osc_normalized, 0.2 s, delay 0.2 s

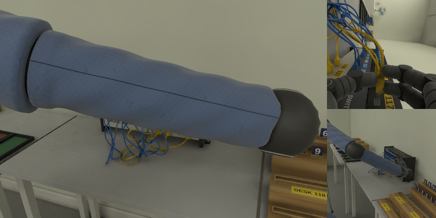R 771 -448 188, 15 99 7, -5 -7 100, 4, tips 0 -16 158, 15 9 159, -15 12 160. Base. Camera -197 -680 624, 87 29 -39, 30 -95 -4

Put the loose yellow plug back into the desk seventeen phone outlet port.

[0.020, 0.001, 0.000, 0.001, -0.003, 0.045, 1.00, 0.000, 0.000, 0.000, 0.000, 0.000, 0.000, 0.000, 0.000, 0.000, 0.000, 0.000, 0.000]
